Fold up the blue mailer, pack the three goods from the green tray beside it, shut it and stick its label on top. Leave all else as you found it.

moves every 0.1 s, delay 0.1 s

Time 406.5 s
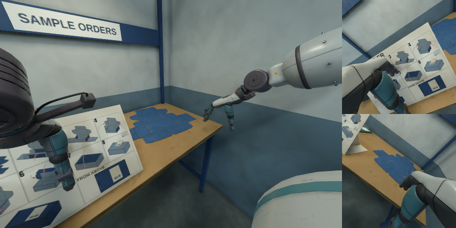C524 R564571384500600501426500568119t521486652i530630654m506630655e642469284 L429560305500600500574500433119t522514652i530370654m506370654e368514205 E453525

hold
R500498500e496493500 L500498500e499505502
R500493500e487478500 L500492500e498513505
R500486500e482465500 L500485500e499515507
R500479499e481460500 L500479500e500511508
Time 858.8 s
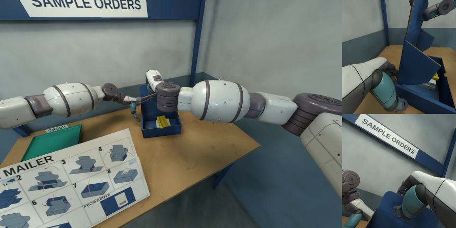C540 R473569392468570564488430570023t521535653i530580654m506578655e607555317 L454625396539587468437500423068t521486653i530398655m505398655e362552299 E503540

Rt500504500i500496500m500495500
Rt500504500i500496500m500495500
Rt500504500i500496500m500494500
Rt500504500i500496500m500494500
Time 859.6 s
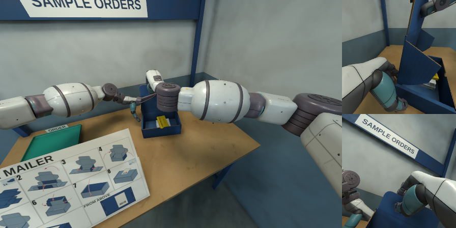C540 R473569392468570564488430570005t522543653i530571655m506566655e607555317 L454625396539587468437500423068t521486653i530398655m505398655e362552299 E503540

Rt501512496i500493497m500496498
Rt502524491i499486494m500493496
Rt503532486i499481491m501489494
Rt503530487i499483492
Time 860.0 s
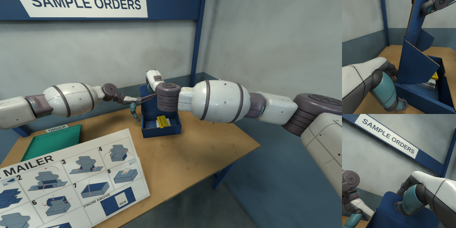C540 R473569392468570564488430570000t522546653i530568654m506565654e607555317 L454625396539587468437500423068t521486653i530398655m505398655e362552299 E503540

Ri500482493m501489495
Li499500500
hold
hold
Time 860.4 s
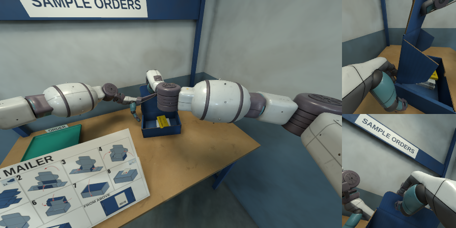C540 R473569392468570564488430571000t522547652i531567654m506564654e607555317 L454625396539587468437500423068t521486653i530398655m505398655e362552299 E503540

R500500499504500501500
R500501497509500502500
R501503494513500502500e502519495
R501504493515500502500e502521494 Li501500500
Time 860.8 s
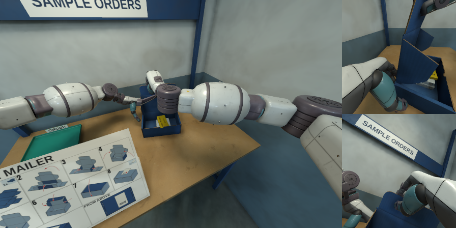C540 R473569391467565569489425565000t522547653i531567654m506564654e608559316 L454625396539587468437500423068t521487653i529398655m505398655e362552299 E503540

R501505493515500503500e502523494
R501506493515500503500e501526493
R501506493516501503500e501526493
R501506493516501503500
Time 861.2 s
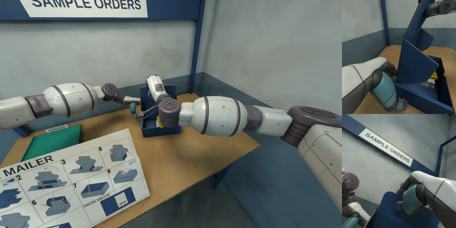C540 R474570389465549580492414550000t522546653i531567654m506564654e609568314 L454625396539587468437500423069t521487653i530397655m505398655e362552298 E503540

R501508492516500502500
R501508492516500502500 Li501502500
R502510492515500503500e498521493
R502512493514500503500
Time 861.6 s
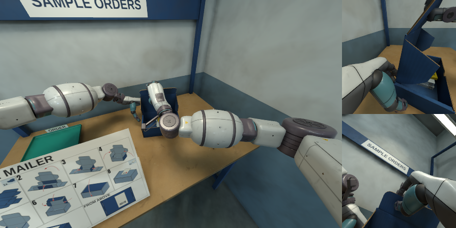C540 R474572385464531588495405531000t522547652i531567654m506564654e609578310 L454625396539587468437500423069t521487653i530397655m505398655e362552299 E503540

R501512493513500502500
R501513494511500502500 Li500502500
R501515495508500501500
R501516497506501501500
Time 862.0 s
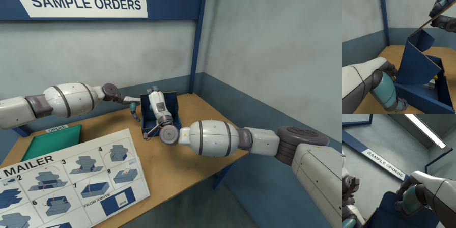C540 R475576382463515592498401516000t523548652i531567654m506564654e608584308 L454625396538587468437500423069t521487653i530397655m505398655e362552299 E503540

R500517498504501501500i498483492m501488493e497509498
R500518499 Li500503500
R500514500501500500500
R500510501
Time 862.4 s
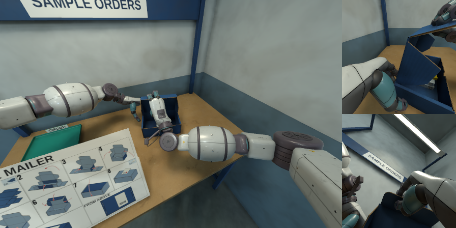C539 R475581380463510593499401510000t522548652i532566653m505565654e607587307 L454625396539587468437500423069t521487653i530397655m505398655e362552299 E503540

hold
Li501503500
Ri497485493m502486492
R500505503t501514495i498492497m501493497
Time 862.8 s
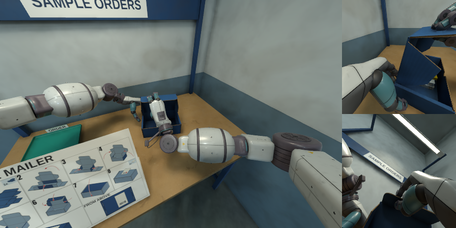C539 R475582380463509593498400509000t522548652i531565653m504565654e607588307 L454625396539587468437500423069t521487653i530398655m505398655e362552299 E503540

R499508504t501500500i501500500m501500500
R499511505498501500500t501499500i501500500m501500500
R499514503i501501500m500501500
R499515501497500499500t500500499
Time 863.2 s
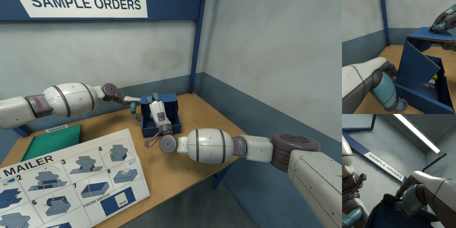C540 R475584381464510593498401510001t522546652i531567654m504569655e606589307 L454625396539587468437500422068t521487653i530398655m505398655e362552299 E503540

R499516501496500499500t500499500i501501500m500499499e499502499
R500515502496500500500t500496500i501504500m500502499e499501500
R500517503495500500500t500491500i500511500m500509499
R499519504494500499500t500486500i500516500m501512498
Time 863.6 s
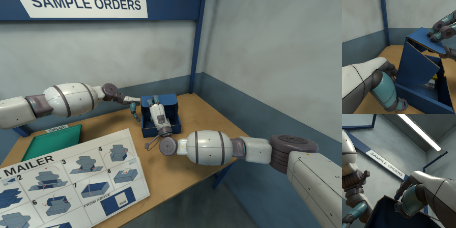C539 R474590381464514592498401514014t522542652i532572654m503579656e606590306 L454625396539587468437500422068t521487653i530398655m505398655e362552299 E503540

R499517504493500499500t500485500i498516500m502512497
R500513503493500499500t500488501i498512501m503509496
Rt500490501i498510501m503507496
R501501496493500499500t500491501i499511501m503507497
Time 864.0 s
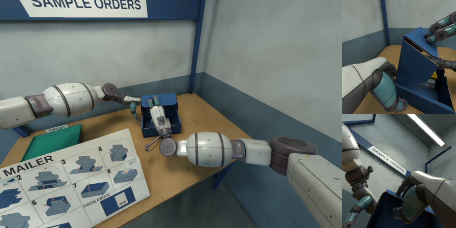C540 R474594381464521591497402521048t521526653i530591655m506597653e606592305 L454625396539587468437500422068t521487653i530398655m505398655e362552299 E503540

R503494485488500498500t500494500i499509500e510489500
R504485478483500497500t500497500i499506500m501502500e514482501
R504477476481500496500m499497502e513476504
R504469478480501496500m499495502e510470508
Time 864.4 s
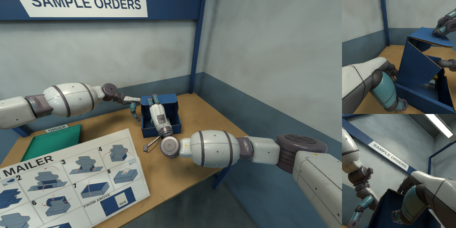C540 R476590374465540585493409540061t521520653i529601655m508601652e611585306 L454625396539587468437500423068t521487653i530399655m505398655e362552299 E503540

R503463479481501495500i500497500m499495502e506464512 Li500501500
R502460484481500494500i501495500m499496501e502459515
R501461491481500494500e499456516 Li499500500
R500465502481500493500e496455516 Li499499500
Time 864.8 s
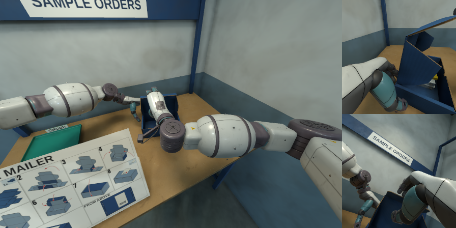C540 R477576367470563571488423563056t521520653i530597655m506596654e612570311 L454625396539587468437500423067t521487653i530400655m505398655e362552299 E503540

R498470513482500493500e494455515 Li500498500
R496475522482499493500e491456514
R495476528482499493500e490457513
R496478530482499493500e486460512
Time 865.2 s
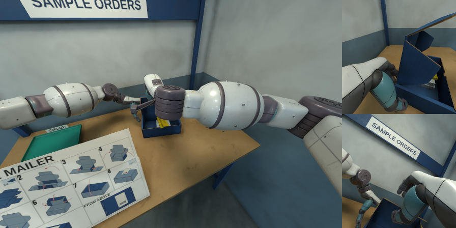C540 R476566374477582553480443580056t521520653i530596655m506596654e609552317 L454625396539587468437500423068t521487653i530398655m505398655e362552299 E503540

R495482532482499493500e482464512
R493489534483498492500e479470512
R491499537485497492500e475478512
R489507539486497492500e472485512
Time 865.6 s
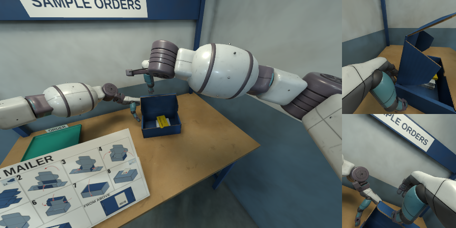C540 R474561387486594531473466590056t521520653i530596655m506596654e600539322 L454625396539587468437500423068t521487653i530398655m505398655e362552299 E503540

R489512540487497492500e468489512
R491510532491498494500e474492509
R496506516496499497500e485497505
hold
